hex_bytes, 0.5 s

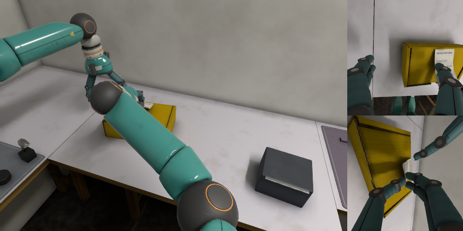R -105 419 575, 13 64 76, 12 -77 63, 0, tips 0 -7 145, 12 8 146, -12 7 147. L -212 432 653, 18 98 -3, 97 -18 -17, 126, tips 0 74 145, 12 -73 147, -12 -73 147. Base. Camera 537, 1 62 78, 100 -2 0

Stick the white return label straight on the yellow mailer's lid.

800766814800800800FFF800800800800800800800800800800800800800800800000800800800800800800800800800800800800
